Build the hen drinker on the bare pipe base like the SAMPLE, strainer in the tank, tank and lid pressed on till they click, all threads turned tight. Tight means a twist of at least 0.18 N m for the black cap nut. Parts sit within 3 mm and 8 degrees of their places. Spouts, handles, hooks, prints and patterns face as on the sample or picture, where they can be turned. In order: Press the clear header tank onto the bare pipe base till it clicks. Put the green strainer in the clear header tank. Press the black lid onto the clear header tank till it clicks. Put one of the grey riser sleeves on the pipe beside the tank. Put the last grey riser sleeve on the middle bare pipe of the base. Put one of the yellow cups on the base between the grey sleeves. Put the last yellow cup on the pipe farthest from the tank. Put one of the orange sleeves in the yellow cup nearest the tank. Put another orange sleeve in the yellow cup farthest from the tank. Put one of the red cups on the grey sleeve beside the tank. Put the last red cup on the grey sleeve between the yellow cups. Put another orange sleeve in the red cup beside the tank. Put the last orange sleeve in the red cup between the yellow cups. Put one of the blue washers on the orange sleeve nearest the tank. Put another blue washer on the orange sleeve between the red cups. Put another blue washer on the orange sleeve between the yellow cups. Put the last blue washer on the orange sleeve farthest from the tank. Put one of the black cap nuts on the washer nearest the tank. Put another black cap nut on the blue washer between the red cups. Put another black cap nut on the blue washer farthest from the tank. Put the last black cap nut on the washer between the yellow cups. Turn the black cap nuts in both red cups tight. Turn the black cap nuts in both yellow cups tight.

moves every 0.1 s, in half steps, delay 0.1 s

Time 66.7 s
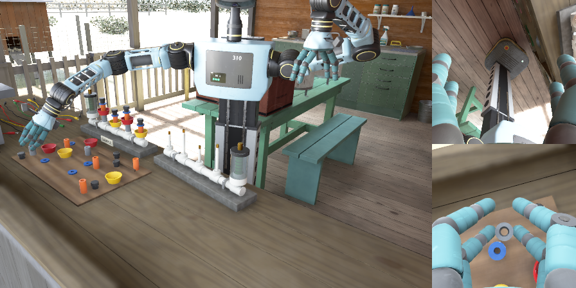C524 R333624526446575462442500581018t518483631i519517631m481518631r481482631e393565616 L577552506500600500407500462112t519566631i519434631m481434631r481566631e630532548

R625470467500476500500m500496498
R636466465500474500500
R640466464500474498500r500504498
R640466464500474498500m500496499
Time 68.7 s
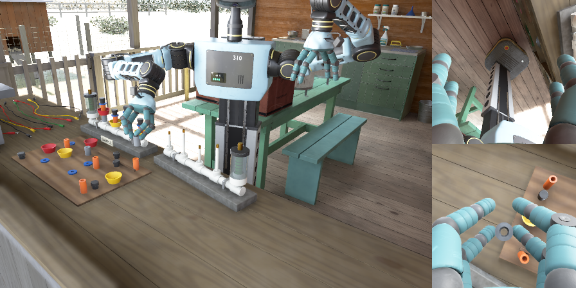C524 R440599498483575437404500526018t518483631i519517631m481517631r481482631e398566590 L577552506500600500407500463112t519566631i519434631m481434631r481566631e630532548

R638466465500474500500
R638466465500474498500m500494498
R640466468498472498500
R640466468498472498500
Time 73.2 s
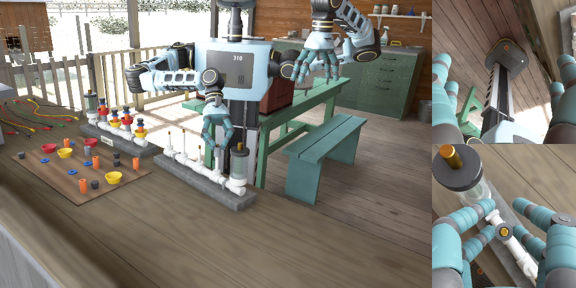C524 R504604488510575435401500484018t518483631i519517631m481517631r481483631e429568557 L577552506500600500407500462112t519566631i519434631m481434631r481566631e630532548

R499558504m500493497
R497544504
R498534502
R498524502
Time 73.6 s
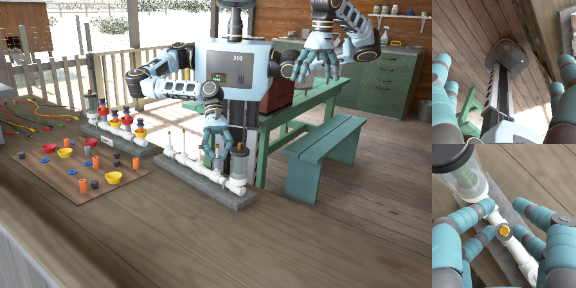C524 R504613488511575435401500484018t518483631i519517631m481517631r481483631e430573558 L577552506500600500407500463112t519566631i519434631m481434631r481566631e630532548

R500520502r500507498
R499512504m500493498
hold
R499502504
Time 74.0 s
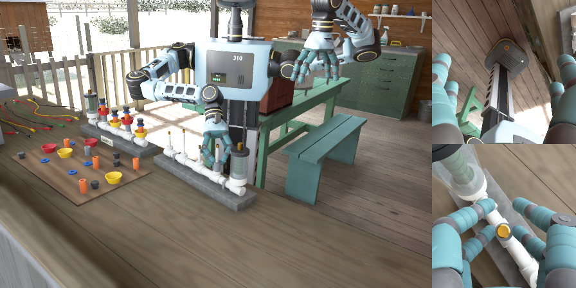C524 R504616488511575435401500484018t518483631i519517631m481517631r481483631e430575558 L577552506500600500407500462112t519566631i519434631m481434631r481566631e630532548

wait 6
Rr500508498
hold
Rm500493499
hold
hold
Rm500493498
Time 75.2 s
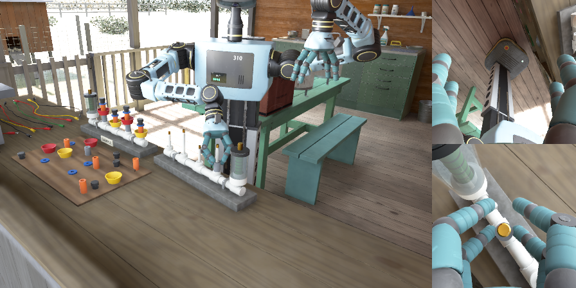C524 R504616488511575435401500484018t518483631i519517631m481517631r481483631e430575558 L577552506500600500407500462112t519566631i519434631m481434631r481566631e630532548

hold
Rt500492500i500508500m500502498r500499498
Rt500481500i500519500m500516499r500485499
Rt500482500i500518500m500519499r500481499
Rm500518500r500482500
Rm500509500r500490500
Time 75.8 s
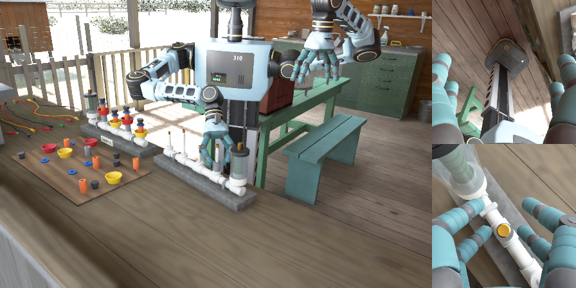C524 R504617488511575435401500484050t518466631i519532631m481531631r481470630e430575558 L577552506500600500407500462112t519566631i519434631m481434631r481566631e630532548

hold
R498494502r500499501
R498482502
R498462502
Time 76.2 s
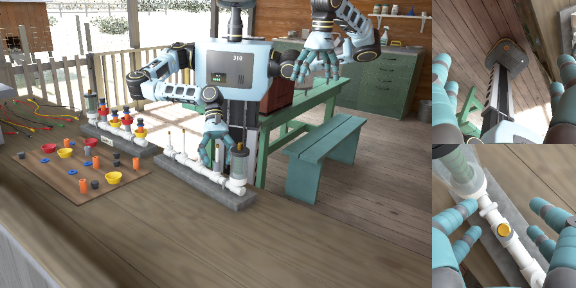C524 R504616488511575435401500484056t518464631i519536631m481536631r481463631e430574558 L577552506500600500407500463112t519566631i519434631m481434631r481566631e630532548

R499432504
R499404504
R497380504500502500500
R487370505500508500500
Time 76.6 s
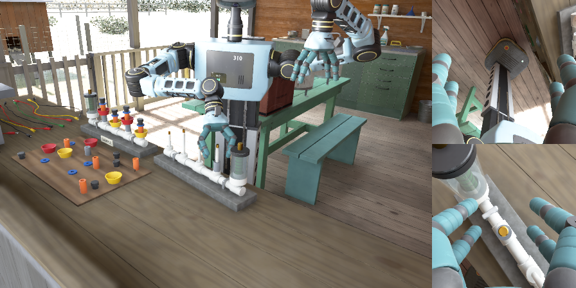C524 R504608488511575435401500484056t518464631i519536631m481536631r481463631e429571557 L577552506500600500407500462112t519566631i519434631m481434631r481566631e630532548

R457376511500520500500
R423398519500532502500
R390436526500544502500
R369472532500552500500
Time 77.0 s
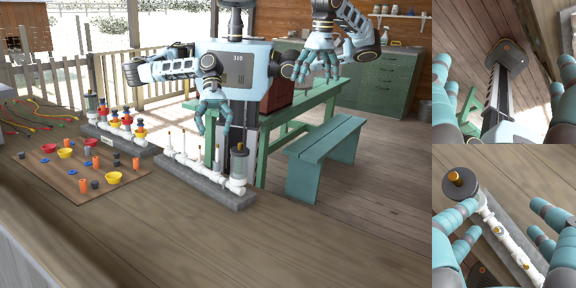C524 R499589489505575435400500492056t518464631i519536631m481536631r481463631e428562557 L577552506500600500407500463112t519566631i519434631m481434631r481566631e630532548

R359504538500558500500
R356522542500560500500
R358534544500560502500
R358538546502560502500
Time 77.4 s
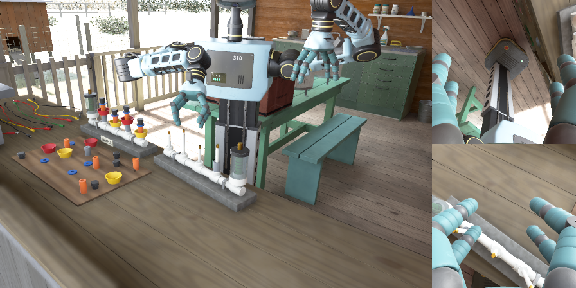C524 R478586493487575435402501521056t518464631i519536631m481536631r481463631e418561563 L577552506500600500407500463112t519566631i519434631m481434631r481566631e630532548

R359540550502560502500
R358540554502560500500
R359542556500558500500
R361542559500558502500
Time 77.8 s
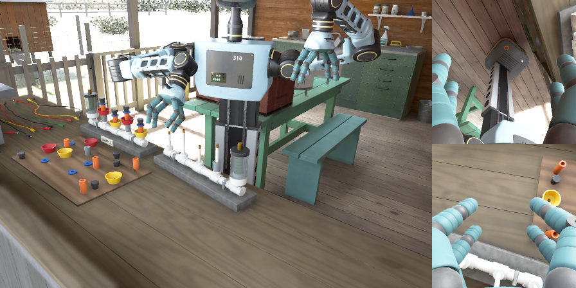C524 R453593501465575444416501554056t518464631i519536631m481536631r481464631e407564575 L577552506500600500407500462112t519566631i519434631m481434631r481566631e630533548

R362542563500558502500
R364542566502560502500
R367542568502560500500
R369542571502560500500
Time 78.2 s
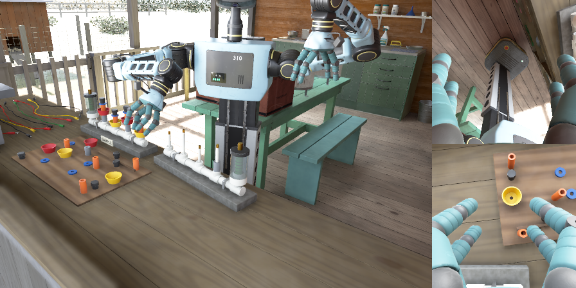C524 R431599511450575457436501577056t518464631i519536631m481536631r481464631e400566586 L577552506500600500407500462112t519566631i519434631m481434631r481566631e630533548

R370542573502560502500
R370542575500560502500
R373542578500560502500
R375542580500560502500
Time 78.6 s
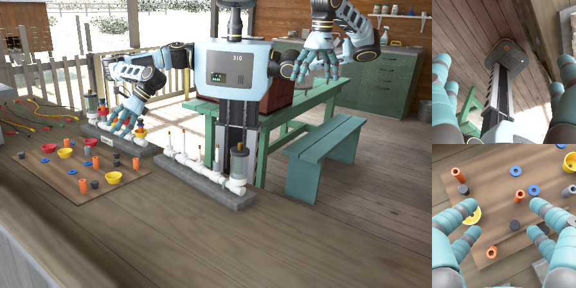C524 R413605520440576473460501592056t518464631i519536631m481536631r481464631e397566594 L577552506500600500407500462112t519566631i519434631m481434631r481566631e630533548

R377540581502560500500
R380542583502560500500
R382544584502560500500
R391548581500558502500
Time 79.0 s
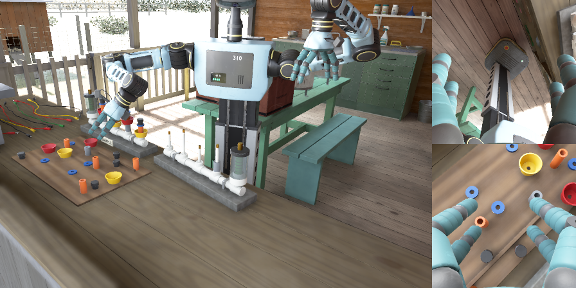C524 R393612533435576494492500600056t518464631i519536631m481536631r481464631e394566605 L577552506500600500407500462112t519566631i519434631m481434631r481566631e630533548

R405548572500550502500
R427546558500540502500
R451540541500528502500
R472532525
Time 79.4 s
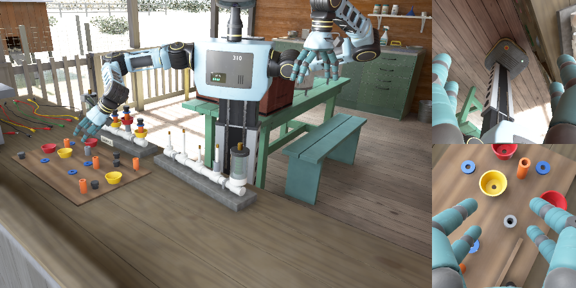C524 R377620544436576513520500598056t518464631i519536631m481536631r481463631e394567611 L577552506500600500407500462112t519566631i519434631m481434631r481566631e630532548

R487520514500508500500
hold
hold
hold
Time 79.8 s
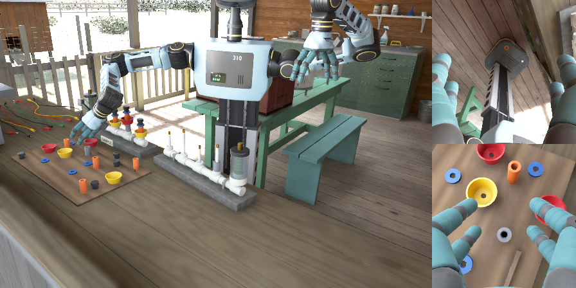C524 R373624547437576518527500596056t518464631i519536631m481536631r481463631e394567612 L577552506500600500407500462112t519566631i519434631m481434631r481566631e630532548

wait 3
R504498501
hold
hold
R502500500
hold
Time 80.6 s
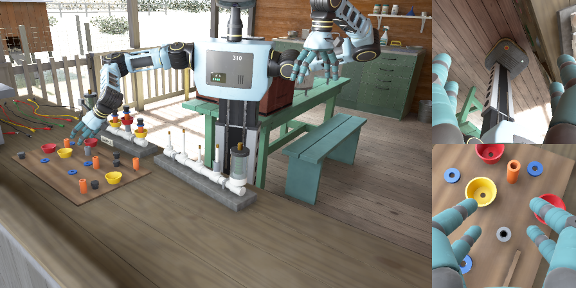C524 R374624547437576518527500596056t518464631i519536631m481536631r481463631e394567612 L577552506500600500407500463112t519566631i519434631m481434631r481566631e630532548

hold
R504522501t500508500i500492500m500492500r500508500
R504542501t500512500i500488500m500488500r500512500
R506552501t500512500i500488500m500488500r500512500
R504544501t500512500i500488500m500488500r500513500
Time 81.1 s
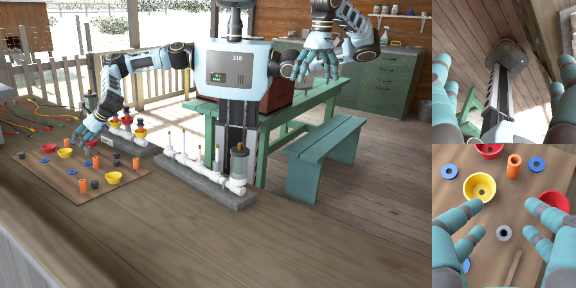C524 R374629547437576518528500596037t518474631i519527631m481527631r481473632e394569610 L577552506500600500407500463112t519566631i519434631m481434631r481566631e630532548

R504528501t500502500i500498499m500498500r500503499
Rt500505499i500492498m500493499r500508498
Rt500504500i500495500m500496500r500505500
Ri500496500
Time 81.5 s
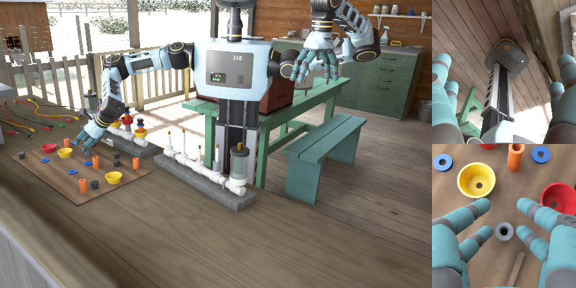C524 R374633547437576518528500596025t518479631i519521630m481521631r481480631e394570610 L577552506500600500407500462112t519566631i519434631m481434631r481566631e630532548

Rt500501500i500500501m500499500r500501500
Rt500504499i500494498m500493498r500507498
R500492502t500508497i500488496m500487496r500513495
R500484502t500509496i500485494m500484494r500515494
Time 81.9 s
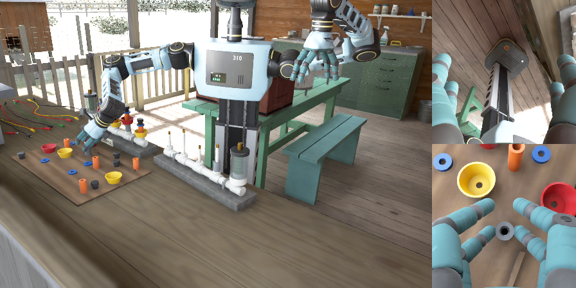C524 R374633547437576518527500596016t518484630i519516630m481518630r481483631e394570610 L577552506500600500407500462112t519566631i519434631m481434631r481566631e630532548

R500470502t500497502i500503502m500499501r500499501
R502462502t500494503
R502462502
R502470502
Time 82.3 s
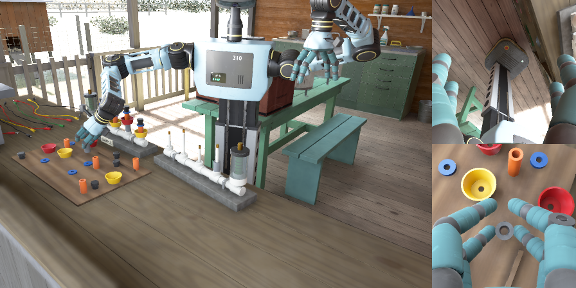C524 R374628547437576518527500596013t518484631i519514630m481518632r481482632e394569610 L577552506500600500407500463112t519566631i519434631m481434631r481566631e630532548

R500480502m500498500
Ri500501500
hold
R502498502m500498499r500502499
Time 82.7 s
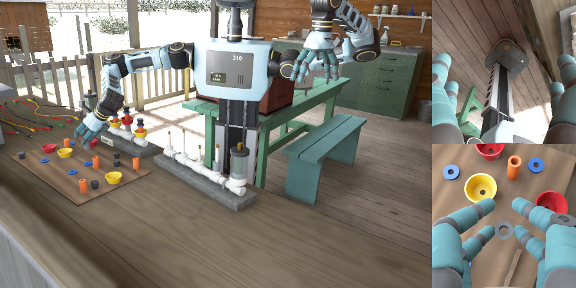C524 R374625547437576518527500596017t518483631i519517631m481518632r481482632e394568611 L577552506500600500407500462112t519566631i519434631m481434631r481566631e630532548

Rm500497499
Rr500503499
hold
R502498500m500497499
R507496495500494500500r500503499
R517490489500488500500
R531484480500476500500
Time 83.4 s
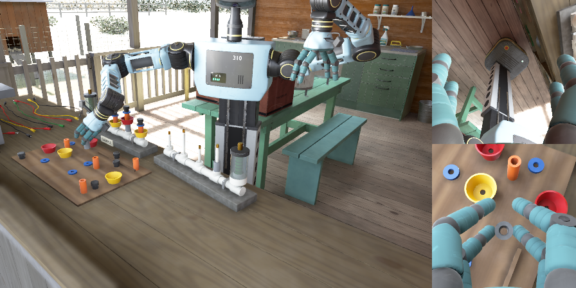C524 R375625547437576518527500596017t518483631i519517631m481517632r481482631e394568611 L577552506500600500407500463112t519566631i519434631m481434631r481566631e630532548

R543476472500466500500r500504499
R557470463500458500500m500497499
R566466457500452500500m500497498
R573466454500448500500
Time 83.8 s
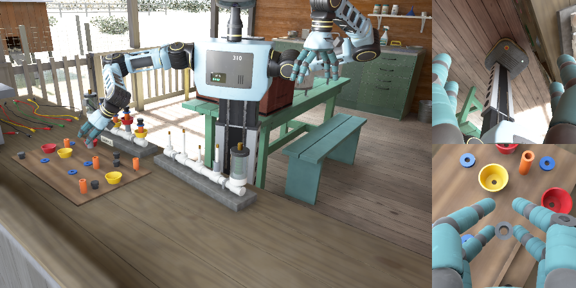C524 R380622542435576508511500599017t518483631i519517631m481518632r481482631e394568611 L577552506500600500407500463112t519566631i519434631m481434631r481566631e630532548

R575464452500448500500
R577464455498448500500e501492486
R577464455498448500500e502490482
R580466458500448500500m500496499r500504499
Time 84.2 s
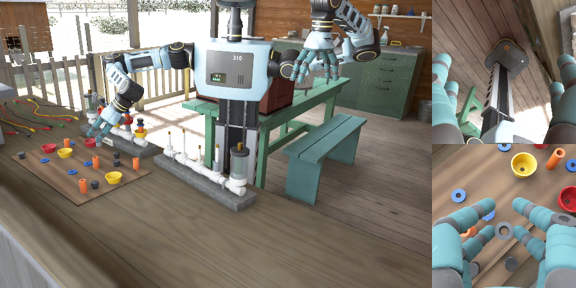C524 R392617534435575489483500599017t518483631i519517631m481518631r481482631e394567609 L577552506500600500407500463112t519566631i519434631m481434631r481566631e630532548

R580466459500448500500
R582466462500446498500
R581466464500446498500
R583466464500446498500r500505499
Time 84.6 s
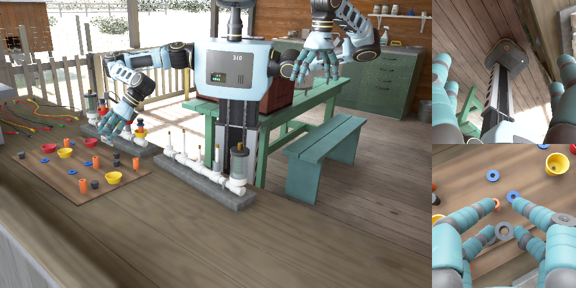C524 R406611526442575469453500588017t518483631i519517631m481518631r481482631e394566606 L577552506500600500407500462112t519566631i519434631m481434631r481566631e630532548

R585466467498448500500
R586466469498448500500m500496500r500505498
R588466471498448500500
R587464473500446500500
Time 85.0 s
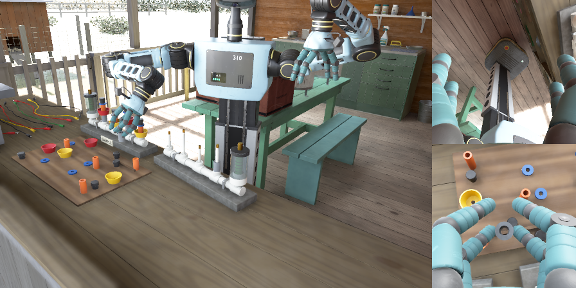C524 R420605521453575454430500571017t518483631i519517631m481518631r481483631e395565603 L577552506500600500407500463112t519566631i519434631m481434631r481566631e630532548

R587466475500446500500m500495499
R588466480500446498500m500494499
R588466482500448498500
R589466484500448498500m500494498r500504499
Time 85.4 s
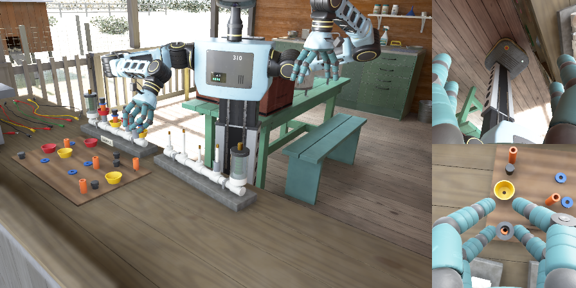C524 R435600516468575442412500548017t518483631i519517631m481518632r481483631e395565599 L577552506500600500407500463112t519566631i519434631m481434631r481566631e630532548

R591466484500446498500e506486473
R591466486498446500500
R592466489498446500500
R591466493498448500500m500494498
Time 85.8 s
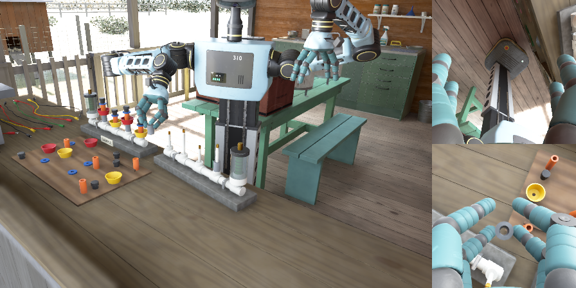C524 R448595514484576437403500524017t518483631i519517631m481517632r481483631e396563595 L577552506500600500407500462112t519566631i519434631m481434631r481566631e630532548

R591468494500448498500
R593470497500448498500
R592474499500448498500
R584480501498452498500
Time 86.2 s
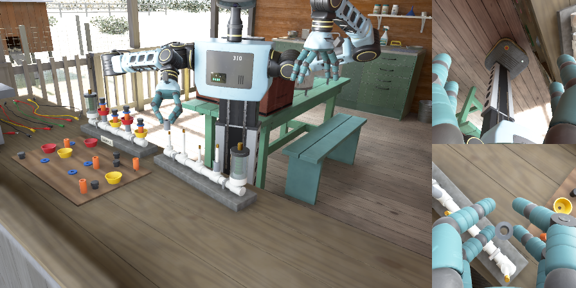C524 R463590513502576435400499496017t518483631i519517631m481517631r481483631e398562590 L577552506500600500407500463112t519566631i519434631m481434631r481566631e630532548

R571490503498460500500
R548500504500470500500m500494498
R532508503500478500500m500494497
hold
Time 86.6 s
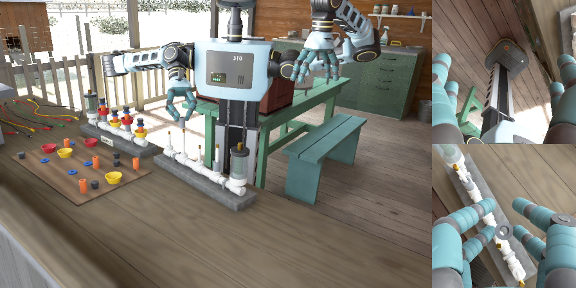C524 R475588512517575437404499473017t518483631i519517631m481517631r481483631e400562585 L577552506500600500407500463112t519566631i519434631m481434631r481566631e630533548

hold
Rr500506499
Rm500495498
R499500504
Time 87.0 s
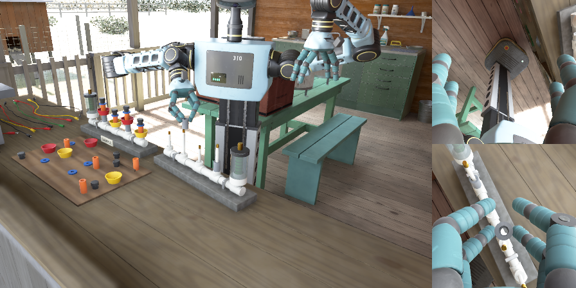C524 R477589512521576438405499467017t518483631i519517631m481517630r481482631e401563585 L577552506500600500407500463112t519566631i519434631m481434631r481566631e630533548

Rr500506498
Rm500495499r500506498
R496500511
R494502521
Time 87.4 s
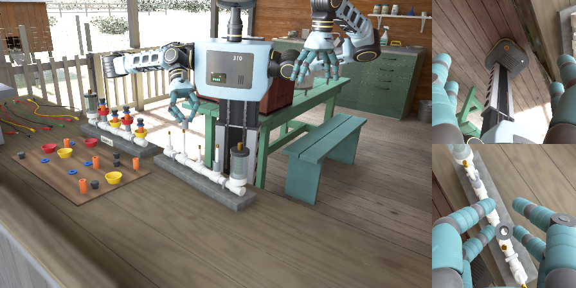C524 R477589513521576438405500467017t518483631i519517631m481517630r481483632e401563585 L577552506500600500407500462112t519566631i519434631m481434631r481566631e630533548

R490504529r500506498
R489506534
R490508531500500498500
R493512525m500494499
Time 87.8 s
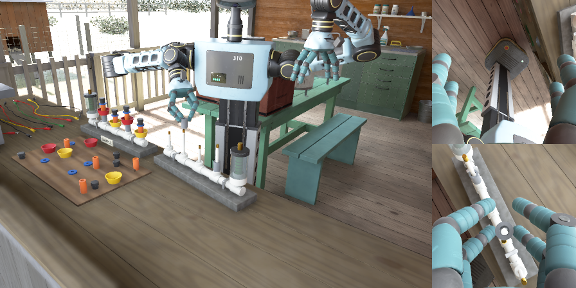C524 R476590516521575438405500468017t518483631i519517631m481518631r481483631e399563588 L577552506500600500407500462112t519566631i519434631m481434631r481566631e630533548

R495514515
R496518507r500506498
R499520504
R500522502m500493498
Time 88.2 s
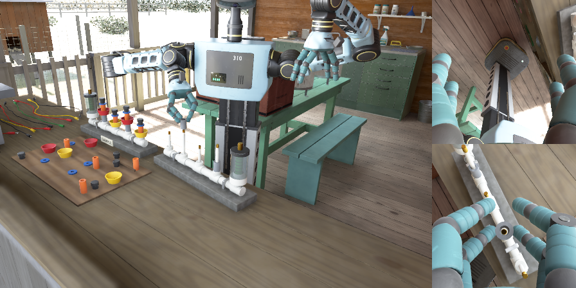C524 R475592519522575438405500468017t518483631i519517631m481518631r481483631e398564591 L577552506500600500407500462112t519566631i519434631m481434631r481566631e630533548

R500528502
R499536504
R499550504
R499560504
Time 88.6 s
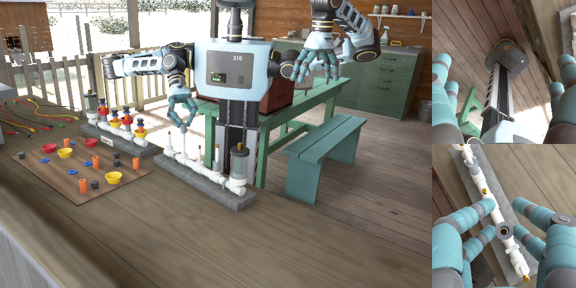C524 R475597519522575438405500467017t518483631i519517631m481517632r481483631e398566592 L577552506500600500407500463112t519566631i519434631m481434631r481566631e630533548

R499568504
R499570504
R500564502m500493497r500506497
R500556502e503516505
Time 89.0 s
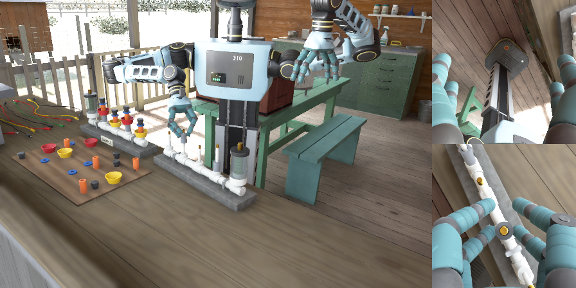C524 R475607519522575438405501468017t518483631i519517631m481517632r481483631e398570593 L577552506500600500407500462112t519566631i519434631m481434631r481566631e630533548

R499544504
R499532504
R499524504r500506498
R500518502
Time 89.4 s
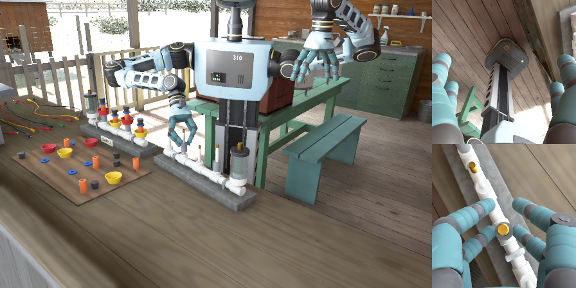C524 R475615519522575438405501467017t518483631i519517631m481517631r481483630e398573594 L577552506500600500407500462112t519566631i519434631m481434631r481566631e630532548

R500512502
hold
hold
Rr500507499
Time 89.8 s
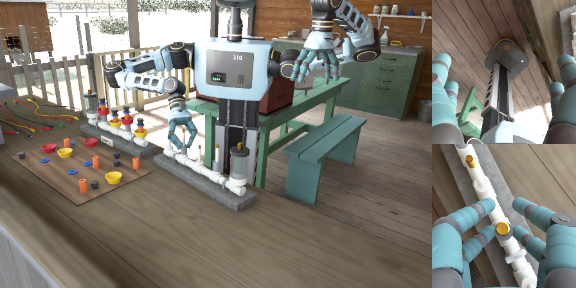C524 R475617519522575438405500467017t518483631i519517631m481517631r481482631e398573594 L577552506500600500407500462112t519566631i519434631m481434631r481566631e630532548

hold
Rm500494499
R500502502
Rt500497500i500503500m500498499r500504499
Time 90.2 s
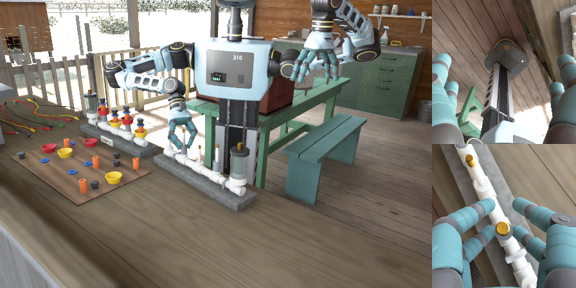C524 R475617519522575438405500467017t518483631i519517631m481517631r481482631e398573594 L577552506500600500407500462112t519566631i519434631m481434631r481566631e630532548

Rt500485500i500515500m500511500r500490500
Rt500473500i500527500m500527500r500474500
Rt500469499i500532499m500539498r500462498
Rt500478499i500524499m500528499r500472499
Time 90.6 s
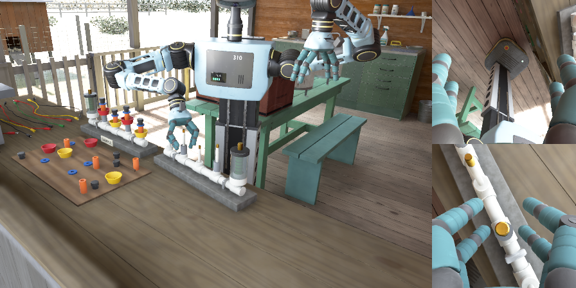C524 R475617519522575438405501468053t518464632i519533632m481531632r481469632e399574594 L577552506500600500407500462112t519566631i519434631m481434631r481566631e630532548

Rm500515499r500485499
Rm500504500
Ri500502500
R500498502
R500486502
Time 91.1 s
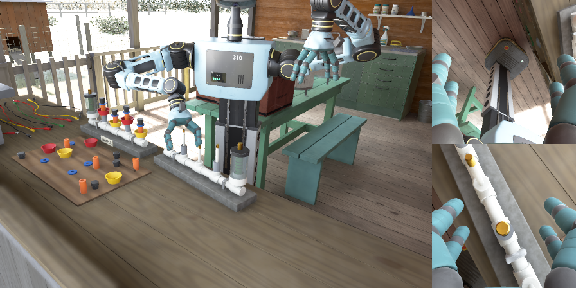C524 R475617519522575438405501468088t518448631i519552631m481553631r481448631e398574595 L577552506500600500407500462112t519566631i519434631m481434631r481566631e630532548

R500470502
R500442502
R496414497
R485400474500498500500
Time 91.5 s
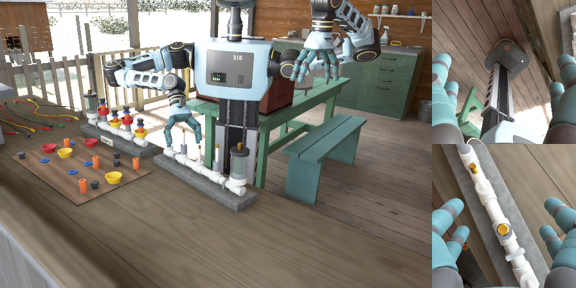C524 R475610519522575438405501468088t518448631i519552631m481553631r481448631e398571594 L577552506500600500407500463112t519566631i519434631m481434631r481566631e630532548

R468400446500496500500
R446428417500492500500
R423460398500492500500
R403496396498490500500
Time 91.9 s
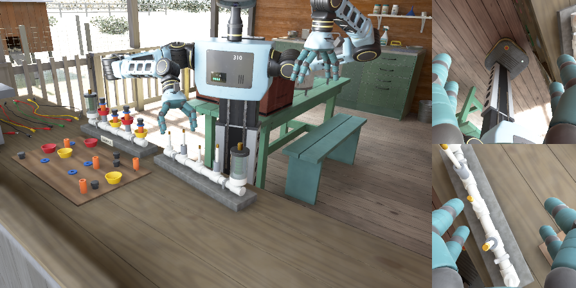C524 R468598508523576439406500465088t518448631i519552631m481553631r481448631e398565591 L577552506500600500407500463112t519566631i519434631m481434631r481566631e630532548

R389520403498490500500
R377538421498490500500
R368548440498490500500
R361556461498490500500
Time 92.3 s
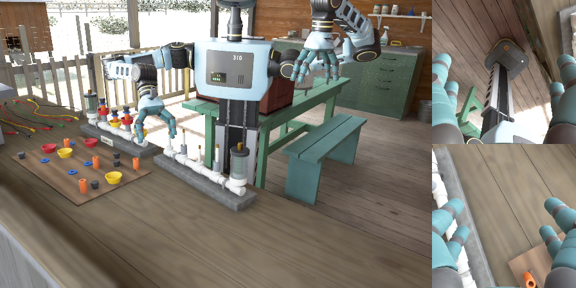C524 R453601494527576441409501460088t518448631i519552631m481553631r481448631e398566592 L577552506500600500407500463112t519566631i519434631m481434631r481566631e630532548

R357562482498492502500
R361570502498492502500
R370580518498492502500
R393584523498492502500
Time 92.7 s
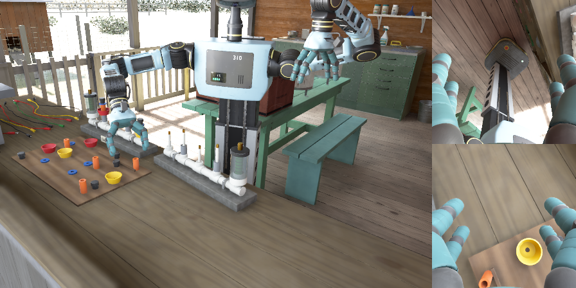C524 R431611491530576442411501455088t518448631i519552631m481553631r481448631e396568597 L577552506500600500407500463112t519566631i519434631m481434631r481566631e630532548

R419584524
R449572518500496502500e500512510
R473556513
R491536506
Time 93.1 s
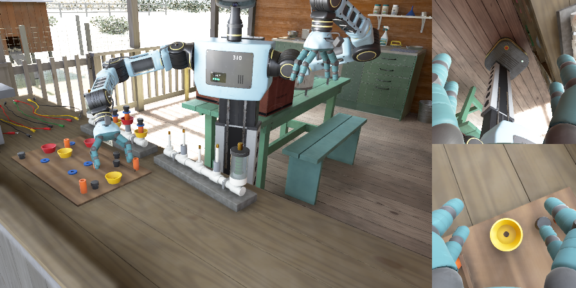C524 R419624494532575443412500452088t518448631i519552631m481553631r481448631e396571601 L577552506500600500407500462112t519566631i519434631m481434631r481566631e630532548

R497518504
hold
hold
hold
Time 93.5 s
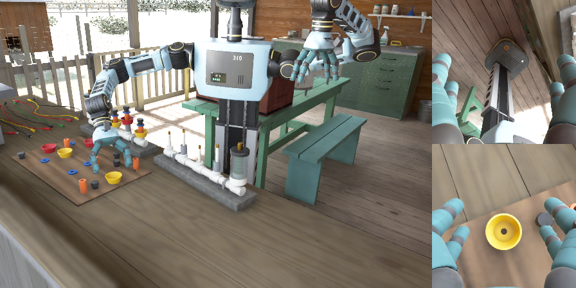C524 R418627494532576443413500452088t518448631i519552631m481553631r481448631e396572601 L577552506500600500407500462112t519566631i519434631m481434631r481566631e630532548

R502518502t500504500i500496500m500495500r500504500
R502538500t500513500i500488500m500487500r500512500
R504546501i500488500m500487500r500513500
R502540500t500512500i500488500m500487500r500512500
R502526502t500501500i500498500m500498500r500502500
